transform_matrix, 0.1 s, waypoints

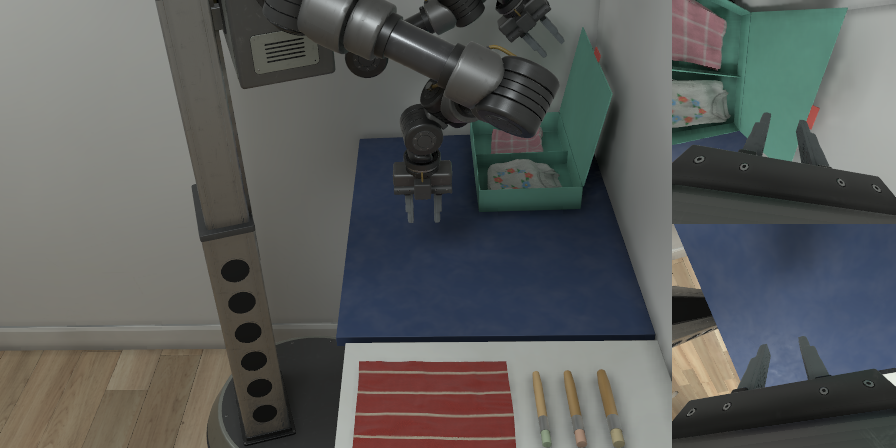R 271 -233 153, 3 10 -99, 95 -31 0, 41. L 676 78 319, 62 -19 -76, 72 -22 65, 37. Base. Camera -119 -1522 1093, 13 81 -57, 97 -22 -9
right matrix: 0.307 0.951 0.029 0.271 0.946 -0.308 0.101 -0.233 0.105 -0.004 -0.994 0.153; gripper: 0.041
left matrix: 0.293 0.724 0.625 0.676 0.956 -0.218 -0.195 0.078 -0.004 0.654 -0.756 0.319; gripper: 0.037
base: 0.000 0.000 0.000

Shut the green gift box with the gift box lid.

right matrix: 0.308 0.951 0.012 0.270 0.946 -0.307 0.104 -0.233 0.103 -0.020 -0.994 0.152
left matrix: 0.294 0.727 0.620 0.704 0.956 -0.221 -0.194 0.055 -0.005 0.650 -0.760 0.334
